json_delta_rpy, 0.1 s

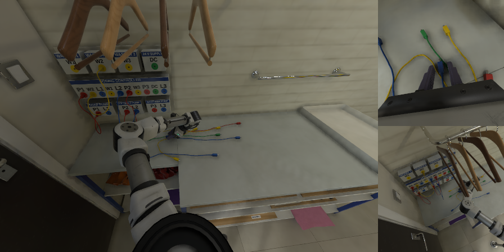R 826 57 19, 16 68 -71, 97 -22 0, 32. Base. Camera 253 -9 606, 74 -8 -67, -11 -99 0

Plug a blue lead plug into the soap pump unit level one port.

{"arm": {"rotation": {"roll": 0.2, "pitch": 0.0, "yaw": 0.0}, "grip": 0.21}}
